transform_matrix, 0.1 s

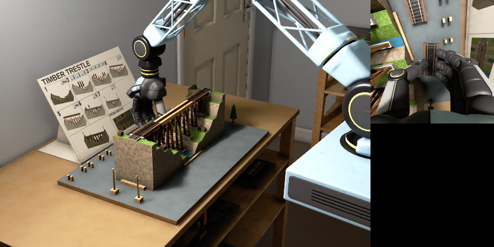R 838 -72 69, 0 0 -100, 99 -12 0, 13, tips 0 -21 176, 30 16 178, 0 16 178, -30 16 178. Base. Camera -278 1166 834, 56 -72 -42, -79 -61 -1
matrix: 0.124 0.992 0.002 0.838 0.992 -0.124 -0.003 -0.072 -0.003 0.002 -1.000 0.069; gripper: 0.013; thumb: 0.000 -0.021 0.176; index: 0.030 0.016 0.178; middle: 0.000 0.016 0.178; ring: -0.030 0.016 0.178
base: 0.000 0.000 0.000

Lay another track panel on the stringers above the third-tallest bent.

matrix: 0.089 0.996 0.002 0.834 0.996 -0.089 -0.003 -0.072 -0.003 0.002 -1.000 0.106; gripper: 0.000; thumb: 0.000 -0.017 0.174; index: 0.030 0.014 0.178; middle: 0.000 0.014 0.178; ring: -0.030 0.014 0.178
